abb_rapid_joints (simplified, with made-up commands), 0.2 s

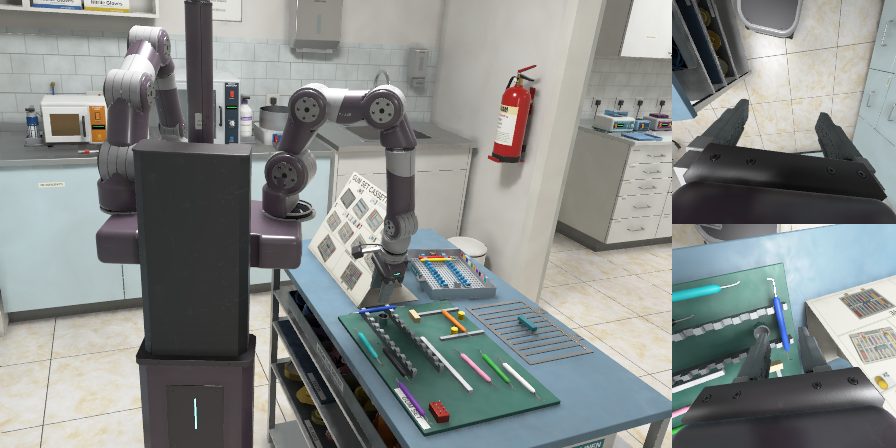R joints 105 16 57 101 44 22 -76, 54 -430 96, 30 9 -95, 91 28 31, 40. L joints -7 16 27 111 0 26 7, 385 148 199, 0 0 -100, 0 100 0, 94. Torso joints 834. Base. Camera -1230 -185 776, 93 -9 -36, -7 -100 7
T_ROB_R: MoveAbsJ [105.5,15.9,57.0,100.6,44.2,22.2,-76.0], v10, fine, tool0;
T_ROB_R: g_MoveTo 40.3;
T_ROB_L: MoveAbsJ [-7.1,16.2,27.4,110.5,-0.1,26.0,7.1], v10, fine, tool0;
T_ROB_L: g_MoveTo 94.0;
Set_torso [834.3];
Set_base [0.0,0.0,0.0];

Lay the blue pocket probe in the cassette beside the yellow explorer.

T_ROB_R: MoveAbsJ [105.8,16.7,59.6,98.9,45.7,20.7,-78.5], v80, fine, tool0;
T_ROB_L: MoveAbsJ [-7.0,16.2,27.4,110.5,0.0,25.9,7.0], v10, fine, tool0;
